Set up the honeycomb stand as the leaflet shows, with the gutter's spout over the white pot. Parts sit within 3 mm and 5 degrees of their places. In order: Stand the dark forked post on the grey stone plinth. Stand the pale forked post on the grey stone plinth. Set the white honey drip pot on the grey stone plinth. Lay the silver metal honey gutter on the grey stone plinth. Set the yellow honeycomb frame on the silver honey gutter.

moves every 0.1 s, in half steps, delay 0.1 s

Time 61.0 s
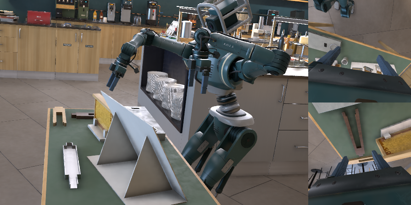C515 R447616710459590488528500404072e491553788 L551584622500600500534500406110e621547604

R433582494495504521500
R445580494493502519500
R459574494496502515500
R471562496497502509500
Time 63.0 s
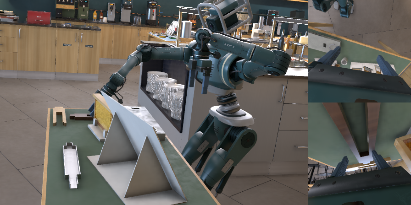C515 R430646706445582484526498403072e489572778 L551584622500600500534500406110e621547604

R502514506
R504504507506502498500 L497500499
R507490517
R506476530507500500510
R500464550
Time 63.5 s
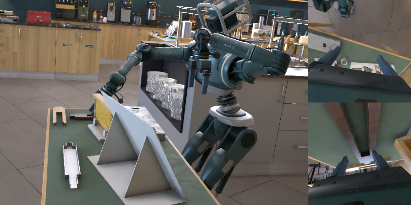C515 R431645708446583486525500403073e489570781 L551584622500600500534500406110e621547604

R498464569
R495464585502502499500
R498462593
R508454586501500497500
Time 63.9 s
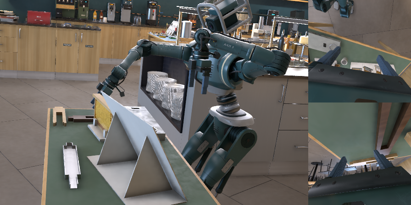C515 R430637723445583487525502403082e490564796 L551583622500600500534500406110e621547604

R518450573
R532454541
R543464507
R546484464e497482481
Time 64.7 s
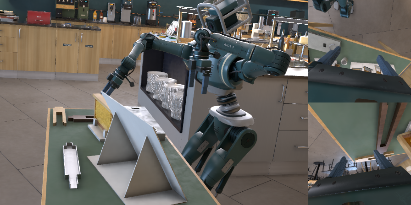C515 R444629721446583488525502403082e490559795 L551584622500600500534500406110e621547604

R517540426
R509544446
R501542466
R497536485
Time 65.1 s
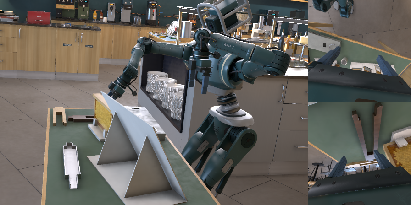C515 R447637708446583488525502403082e489565783 L551584622500600500534500406110e621547604

R495524496
R497512499
hold
hold
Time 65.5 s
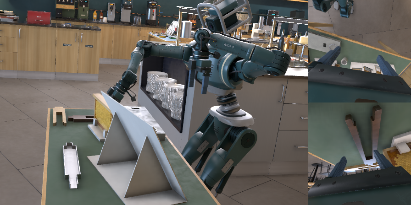C515 R446642706446583488525502403082e489567782 L551584622500600500534500406110e621547604

hold
R504490499499500498500
R513478498
R531460496499498498500
R548452492498496497500
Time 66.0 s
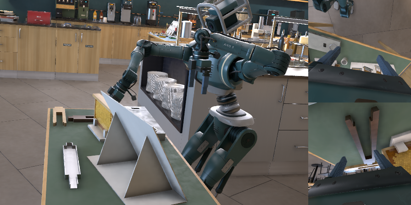C515 R448639706447584487525501403082e489564783 L551584622500600500534500406110e621547604

R555462489498496497500
R555486489501496497500
R539514490
R520534491
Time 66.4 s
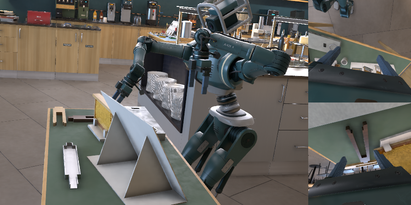C515 R459633704449585485528500404082e489561783 L551584622500600500534500406110e621547604

R507538496501500497500e499512488
R498528497
hold
hold
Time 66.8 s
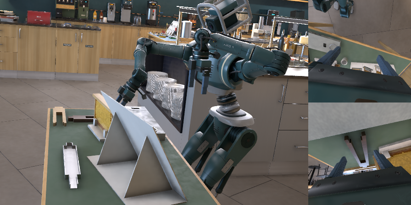C515 R460639703450585485528500404082e489564781 L551584622500600500534500406110e621547604

R500500500
hold
R500502500
R497510499
R494518499
R491530497
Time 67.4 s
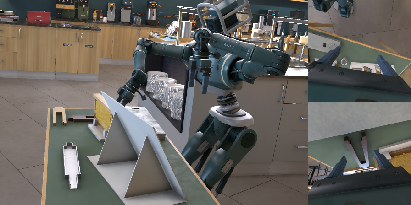C515 R460641703450585485528500404082e489565781 L551584622500600500534500406110e621547604

R486538497
R489536498
R492526498
R497514499
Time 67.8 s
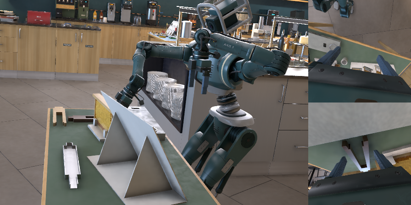C515 R458647702450585485528500404082e489569779 L551584622500600500534500406110e621547604

hold
hold
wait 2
R500498500499500503460
R500498500499500503460
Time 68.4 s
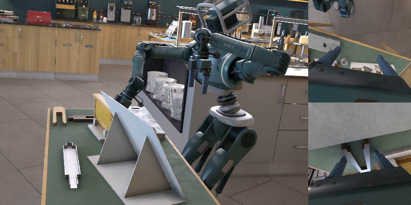C515 R457649702450585485528500404081e489570779 L551584622500600500534500406110e621547604

R500500500500500500460
R500500500500500500460
R499500498500500500460
R500500500500500500490
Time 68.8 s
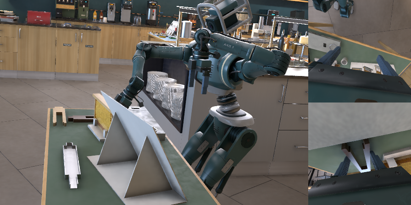C515 R458648702449585485528500404059e489569779 L551584622500600500534500406110e621547604

R500500500500500500490
R500500500500500500490
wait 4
R500494500
R500484500
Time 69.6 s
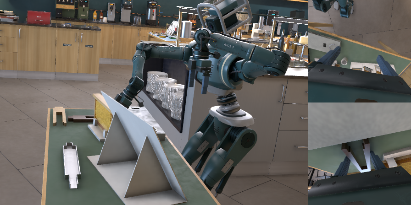C515 R458648702449585485528500404059e489569779 L551584622500600500534500406110e621547604

R506466501501502497500
R512450504501506494500
R530436509502514489500
R549428512504524481500
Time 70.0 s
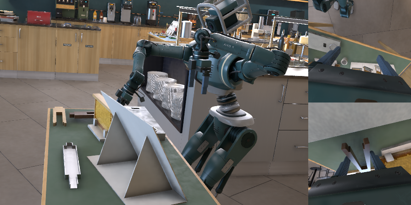C515 R461639703453587488524499403059e489564780 L551584622500600500534500406110e621547604

R568424515504532471500
R581424516504538463500
R588424513502540460500
R592424508500540461500
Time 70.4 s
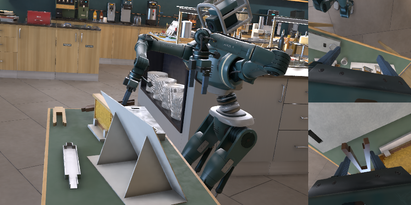C515 R477623706475597500498499400059e490556781 L551584622500600500534500406110e621547604

R592424503496540462500
R594424499493540461500
R592422493490540461500e505474514
R593422488489540462500e505476514
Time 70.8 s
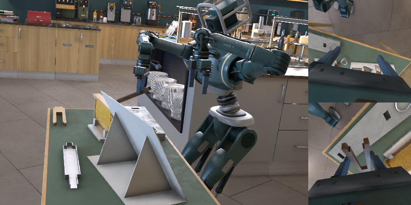C515 R496608706502600498470499405059e491551782 L551583622500600500534500406110e621547604

R593422481485540464500
R591422474481540465500
R587422468479540466500
R584424460478542467500
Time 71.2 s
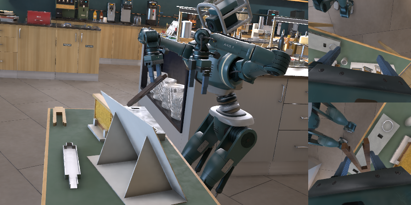C515 R514591701525595482444499417059e492548786 L551584622500600500534500406110e621547604

R575428447474542469500
R559434434473540470500
R529450422469540472500
R498472415469540475500e497510495
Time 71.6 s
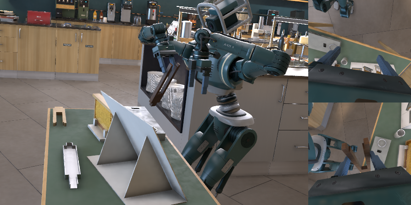C515 R526578689535583456423499437059e492548785 L551584622500600500534500406110e621547604

R460498419465542477500
R432518428465542480500
R419530444467538484500
R419532458469534487500
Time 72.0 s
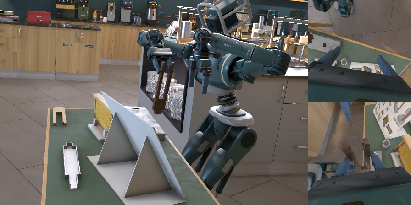C515 R515580674530564429408500461059e490555787 L551584622500600500534500406110e621547604

R435528472477526491500
R456520484484518494500
R478510493
R492504498497504499500
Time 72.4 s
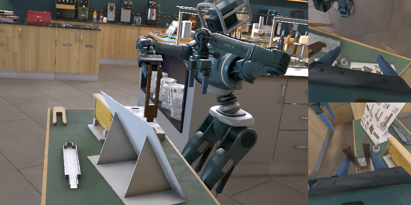C515 R506584670522553418403500474059e489562790 L551584622500600500534500406110e621547604

hold
R500500500
hold
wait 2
R494502499
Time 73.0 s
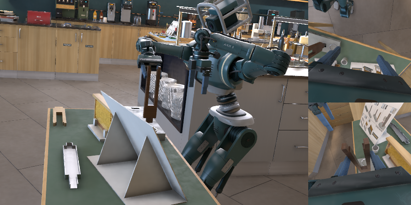C515 R505584670522553418403500475059e489562790 L551584622500600500534500406110e621547604

R490506500498500501500
R491510501
R496512501
R500516500
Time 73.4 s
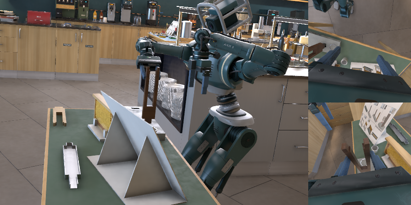C515 R504586670521553418403499474059e489563790 L551584622500600500534500406110e621547604

R500520500
R500524500
R500524500
R500524500
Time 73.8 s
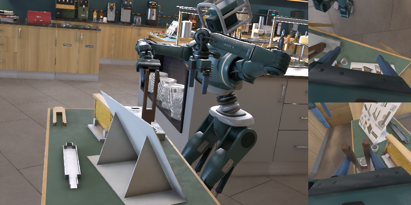C515 R504590669521552418403499475059e489566790 L551584622500600500534500406110e621547604

R501522502
R501514502
hold
hold
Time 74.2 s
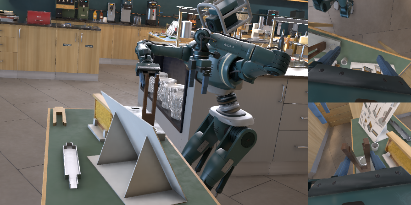C515 R504594670521552417403499475059e489567790 L551584622500600500534500406110e621547604

R500500500500500500523
hold
hold
hold
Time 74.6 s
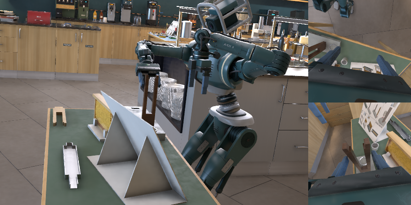C515 R504594670521552417403499475079e489568790 L551584622500600500534500406110e621547604

hold
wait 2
R499496506
R497492514
R495482528
